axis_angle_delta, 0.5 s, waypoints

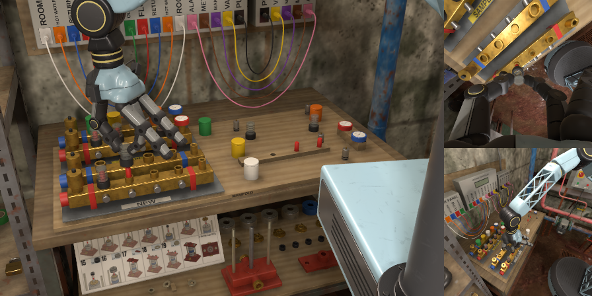R 580 534 157, -2 -4 -100, -49 -87 5, 15, tips 0 -19 175, 30 124 157, 0 19 177, -30 126 156. Camera -328 396 630, 88 -7 -48, -9 -100 -2

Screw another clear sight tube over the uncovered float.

position: 0.2 -0.1 -0.5; rotation: 0.36 0.08 -0.93 0.1; gripper: 0.0; thumb: 0.0 2.0 -0.9; index: 0.0 0.2 -0.2; middle: 0.0 -3.1 -1.5; ring: 0.0 0.0 0.0
